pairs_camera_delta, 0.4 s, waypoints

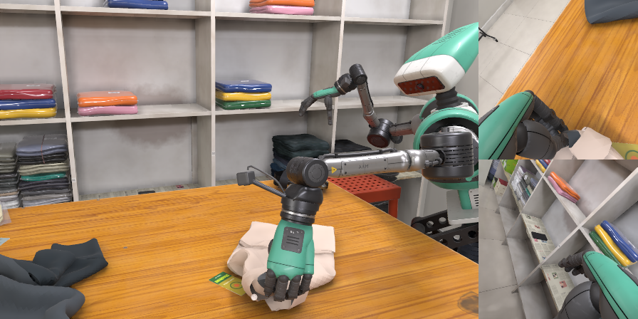R 294 -160 1624, -20 91 35, -89 -32 32, 96, tips 15 -12 123, 21 106 124, 4 106 125, -13 107 122, -28 104 102. L 60 232 759, -11 80 59, 18 -57 80, 0, tips 15 -37 125, 21 -51 126, 4 -50 126, -13 -47 122, -27 -49 109. Camera 484, 1 -96 -27

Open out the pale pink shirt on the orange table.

R: position x=+0 y=+0 z=+0 | L: position x=-1 y=+6 z=-5 rotation rx=-0.1 ry=+0.0 rz=+0.0 thumb thumb_x=+6 thumb_y=-45 thumb_z=-26 index index_x=-4 index_y=+27 index_z=-14 middle middle_x=+1 middle_y=+15 middle_z=-8 ring ring_x=+0 ring_y=+0 ring_z=+0 little little_x=+0 little_y=+0 little_z=+0
